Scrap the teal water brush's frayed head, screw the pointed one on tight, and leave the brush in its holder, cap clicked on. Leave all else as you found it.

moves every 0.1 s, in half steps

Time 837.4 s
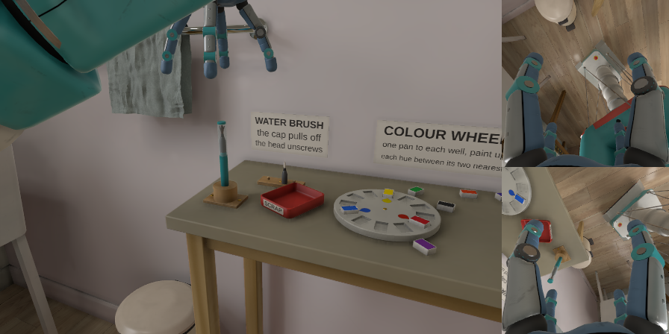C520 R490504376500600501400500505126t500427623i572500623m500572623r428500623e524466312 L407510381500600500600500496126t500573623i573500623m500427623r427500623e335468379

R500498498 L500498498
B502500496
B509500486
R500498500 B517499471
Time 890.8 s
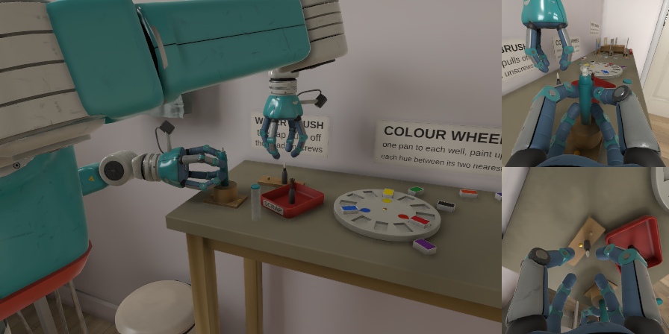C520 R518557439500600499446499416042t500473623i527500623m500528623r473500623e518495366 L485560420600500495496429430020t500516622i517500622m500483622r483500622e361576420

Lt502481489i474505484m507521488r520505488
R498498498 Lt502481489i474505484m507521488r520505488
Lt502481489i474505484m507521488r520505488
Lt502481489i474505484m507521488r520505488
R500500498502498500500t500504500i496500500m500496500r505500500 Lt502481489i474505484m507521488r520505488
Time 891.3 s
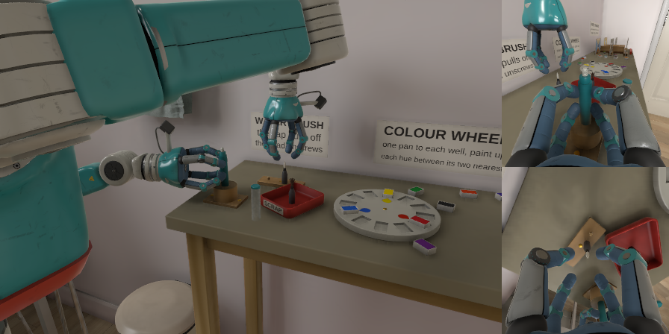C520 R518557439500600499447499415041t500473623i527500623m500528623r473500623e519495367 L485560420600500495496429430020t500516622i517500622m500483622r483500622e361576420

R500506498502492500500 Lt502481489i474505484m507521488r520505488
R502516496502488500500t500504500i496500500m500496500r505500500 Lt502481489i474505484m507521488r520505488
R502526494502486500500t500504500i496500500m500495500r505500500 Lt502481489i474505484m507521488r520505488
R502536496500488500500t500504500i496500500r505500500 Lt502481489i474505484m507521488r520505488
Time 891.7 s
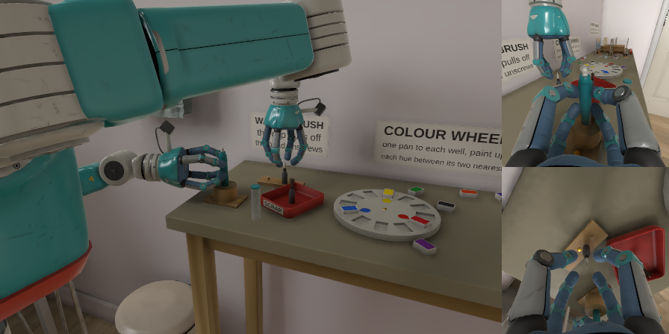C520 R518562438500600501455501411031t500478623i522500623m500522623r479500623e520497365 L485560420600500495496429430020t500516622i517500622m500483622r483500622e361576420

R500540498t500504500i496500500m500495500r505500500 Lt502481489i474505484m507521488r520505488
R498540498t500504500i496500500m500495500r506500500 Lt502481489i474505484m507521488r520505488
R500530498t500504500i496500500m500495500r506500500 Lt502481489i474505484m507521488r520505488
R500518498t500504500i495500500m500495500r506500500 Lt502481489i474505484m507521488r520505488
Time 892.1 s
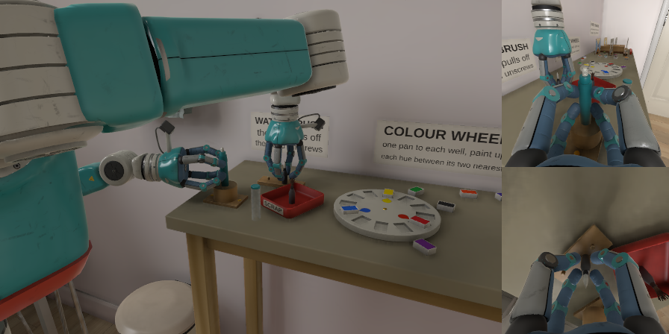C520 R519570438500600500456500410021t500483623i518500623m500517623r485500624e519502366 L485560420600500495496429430020t500516622i517500622m500483622r483500622e361576420

Rt500504500i495500500m500495500r506500499 Lt502481489i474505484m507521488r520505488
Rt500504500i495500500m500495500r506500499 Lt502481489i474505484m507521488r520505488
Rt500504500i495500500m500495500r506500500 Lt502481489i474505484m507521488r520505488
Rt500504500i495500500m500495500r505500500 Lt502481489i474505484m507521488r520505488
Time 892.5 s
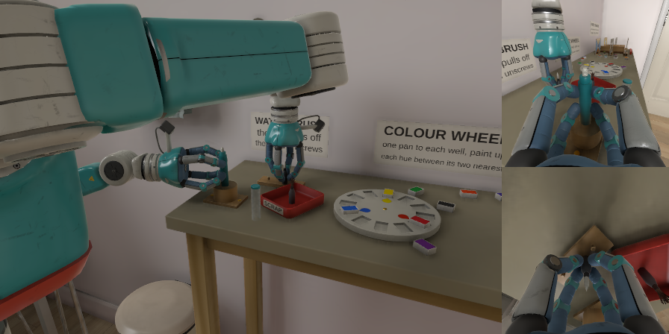C520 R518570438500600500456500410011t500487623i514500624m500512624r490500624e519503366 L485560420600500495496429430020t500516622i517500622m500483622r483500622e361576420

Rt500504500i500500499m500495500r500500499 Lt502481489i474505484m507521488r520505488
Rt500503498i493500496m500494497r507500496 Lt502481489i474505484m507521488r520505488
Rt500509494i484500491m500486491r516500490 Lt502481489i474505484m507521488r520505488
Rt500514491i477500486m500479485r523500485 Lt502481489i474505484m508521488r520505488
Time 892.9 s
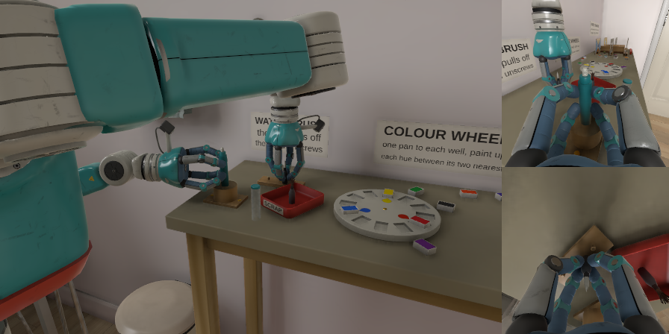C520 R518570438500600500456500410008t500489622i513500623m500510623r491500623e519503366 L485560420600500495496429430020t500516622i517500622m500483622r483500622e361576420

Rt500515491i476500486m500479485r523500485 Lt502481489i474505484m508521488r520505488
Lt502481489i474505484m508521488r520505488
R498488500m500480487 Lt502481489i474505484m508521489r520505489
R500472500 Lt502481489i474505484m508520489r520505489
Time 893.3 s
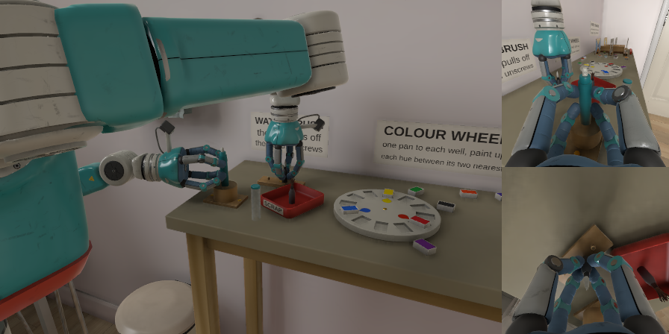C520 R518569438500600500456500410007t500489622i513500623m500509622r492500623e519503366 L485560420600500495496429430020t500516622i517500622m500483622r483500622e361576420

R500450498502494500500 Lt502481489i474505484m508521488r520505488
R500428498500486500500e504460492 Lt502481489i474505484m508521488r520505488
R498410498500480500500e498448496 Lt502481489i474505484m508521488r520505488
R498398500500478500500 Lt502481489i474505484m508521488r520505489
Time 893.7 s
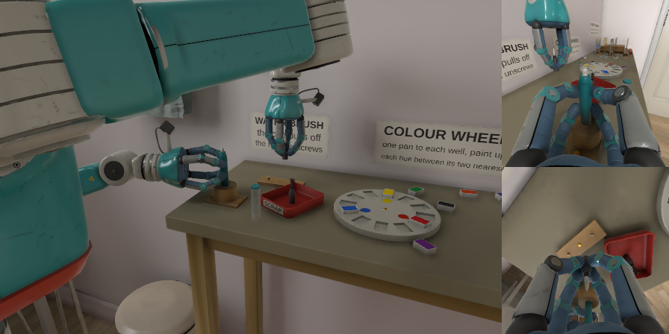C520 R518553438500600501467501406007t500489622i513500623m500509622r492500623e520495365 L485560420600500495496429430020t500516622i517500622m500483622r483500622e361576420

R488400493500476500500 Lt502481489i474505484m508521488r520505489
R473406485500476500500 Lt502481489i474505484m508521488r520505489
R447426474500476500500 Lt502481489i474505484m508521488r520505488
R424456462500476500500e509466476 Lt502481489i474505484m508521488r520505488
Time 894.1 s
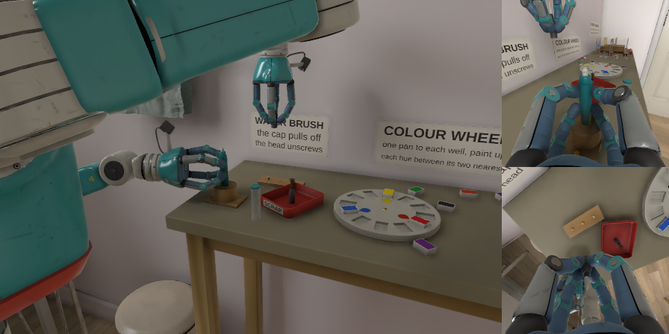C520 R510536434500600501485501401007t500489622i513500623m500509622r492500623e520485362 L485560420600500495496429430020t500516622i517500622m500483622r483500622e361576420

R410482456498476500500e509474474 Lt502481489i474505484m508521488r520505488
R406494454498476500500e507482480 Lt502481489i474505484m508521488r520505489
R410500456500476500500i477499485m501480487r521499486e502490492 Lt502481489i474505484m508521488r520505489
R416506458500478500500e500496498 Lt502481489i474505484m508521488r520505489
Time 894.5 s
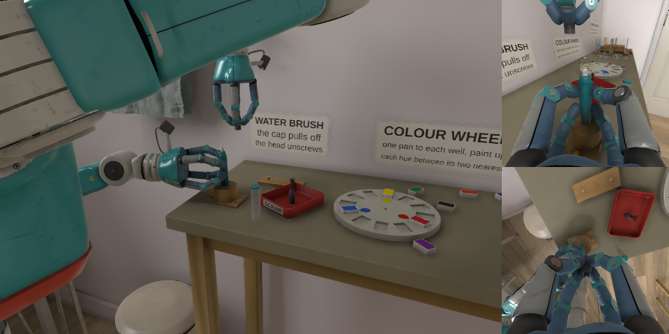C520 R491535424501600501503501400007t500489622i513500623m500509622r492500623e522481358 L485560420600500495496429430020t500516622i517500622m500483622r483500622e361576420

R437516469500484502500e500504502 Lt502481489i474505484m508521488r520505488
R467524484e502510502 Lt502481489i474505484m508521488r520505488
R490526496 Lt502481489i474505484m508521488r520505489
R498516500 Lt502481489i474505484m508521488r520505489
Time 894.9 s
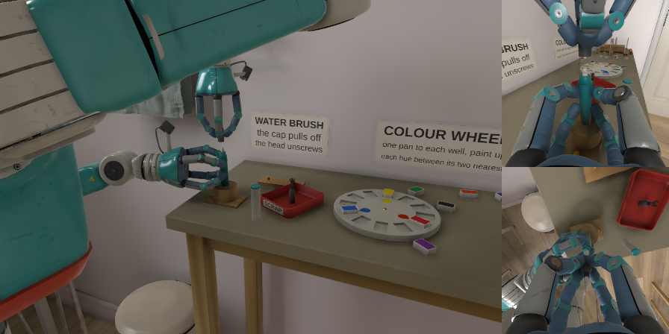C520 R484540421500600501508501400007t500489622i513500623m500509622r492500623e522482358 L485560420600500495496429430020t500516622i517500622m500483622r483500622e361576420

R500506500 Lt502481489i474505484m508521488r520505489
R500500498 Lt502481489i474505484m508521488r520505488
Lt502481489i474505484m508521488r520506488
Lt502481489i474505484m508521488r520506488
Lt502481489i474505484m508521488r520506489
Ri477499485m501480487r521499486 Lt502481489i474505484m508521488r520506489
Ri477499485m501480487r521499486 Lt502481489i474505484m508521488r520506489
R500500498i477499485m501480487r521499486 Lt502481489i474505484m508521488r520506489
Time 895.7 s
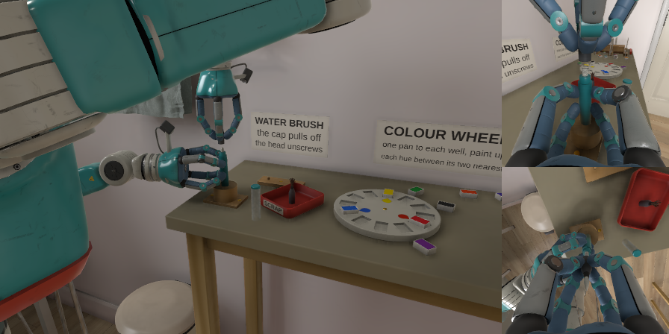C520 R485541421500600501508501400007t500489622i513500623m500509622r492500623e522483358 L485560420600500495496429430020t500516622i517500622m500483622r483500622e361576420

R500502498i477499485m501481487r521499486 Lt502481489i474505484m508521488r520506488
R500506498498500498500i477499485m501481487r521499486 Lt502481489i474505484m508521488r520506488
R498508500i477498485m501481487r521498486 Lt502481489i474505484m508521488r520506489
R498508500i477498485m501480487r521498486 Lt502481489i474505484m508521488r520506489
